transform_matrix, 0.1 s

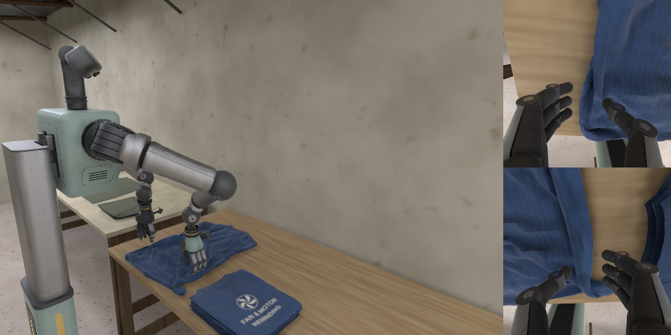R 376 -167 69, 0 1 -100, 1 -100 -1, 46, tips 0 -33 145, 23 31 147, 0 31 146, -23 31 147. L 376 222 66, 1 -2 -100, 1 -100 2, 46, tips 0 32 145, 23 -30 147, 0 -31 147, -23 -30 147. Base. Camera -305 -1176 804, 69 68 -24, 70 -71 1
right matrix: 1.000 0.012 -0.004 0.376 0.012 -1.000 0.014 -0.167 -0.004 -0.015 -1.000 0.069; gripper: 0.046; thumb: 0.000 -0.033 0.145; index: 0.023 0.031 0.147; middle: 0.000 0.031 0.146; ring: -0.023 0.031 0.147
left matrix: 1.000 0.012 0.005 0.376 0.012 -1.000 -0.019 0.222 0.005 0.019 -1.000 0.066; gripper: 0.046; thumb: 0.000 0.032 0.145; index: 0.023 -0.030 0.147; middle: 0.000 -0.031 0.147; ring: -0.023 -0.030 0.147
base: 0.000 0.000 0.000

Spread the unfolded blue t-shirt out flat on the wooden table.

right matrix: 1.000 0.012 -0.004 0.374 0.012 -1.000 0.014 -0.168 -0.004 -0.014 -1.000 0.063; gripper: 0.040; thumb: 0.000 -0.026 0.144; index: 0.023 0.027 0.147; middle: 0.000 0.028 0.146; ring: -0.023 0.027 0.147
left matrix: 1.000 0.012 0.006 0.373 0.013 -1.000 -0.020 0.223 0.005 0.020 -1.000 0.062; gripper: 0.042; thumb: 0.000 0.031 0.145; index: 0.023 -0.029 0.147; middle: 0.000 -0.030 0.147; ring: -0.023 -0.029 0.147
